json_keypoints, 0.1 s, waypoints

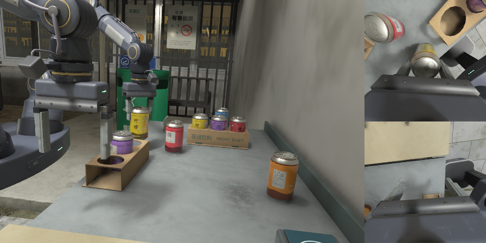R 439 -362 982, 0 0 -100, -100 8 0, 106. L 445 123 948, 0 0 -100, -81 -58 0, 65. Base. Camera 654 -803 1142, -5 98 -21, 100 7 6
{"right": {"points": [438.6, -362.6, 1102.2, 501.5, -367.0, 982.2, 375.7, -357.4, 982.2]}, "left": {"points": [445.4, 123.7, 1067.6, 410.7, 98.4, 947.7, 480.1, 147.9, 947.5]}, "base": [0.0, 0.0, 0.000]}

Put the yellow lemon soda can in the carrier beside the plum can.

{"right": {"points": [438.7, -363.0, 1102.0, 501.6, -367.4, 982.0, 375.8, -357.8, 982.0]}, "left": {"points": [447.5, 92.9, 1097.6, 415.7, 70.3, 977.5, 479.2, 116.2, 977.6]}, "base": [-0.4, -0.1, 0.000]}
